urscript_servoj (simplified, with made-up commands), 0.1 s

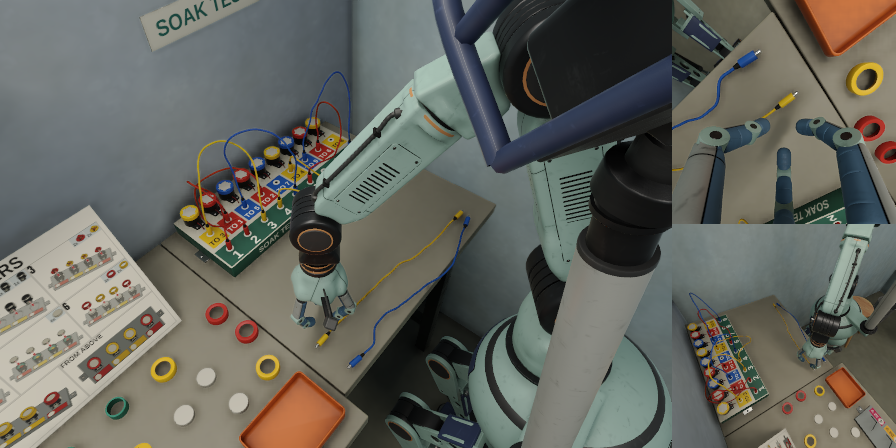R joints -33 7 126 -8 37 17, 292 207 62, 1 3 -100, 92 38 2, 36, tips 0 -27 146, 21 12 147, -23 13 147. Torso joints 169. Base. Camera -1 489 781, 43 -49 -76, -77 -64 -3
servoj([-0.5814, 0.1237, 2.1956, -0.1417, 0.6426, 0.2935])
rq_move(191)
set_thumb([0.000, -0.027, 0.146])
set_index([0.021, 0.012, 0.147])
set_middle([-0.023, 0.013, 0.147])
set_torso([0.169])
set_base([0.000, 0.000, 0.0000])

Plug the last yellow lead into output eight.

servoj([-0.5882, 0.1285, 2.2018, -0.1455, 0.6327, 0.2955])
set_index([0.022, 0.013, 0.147])
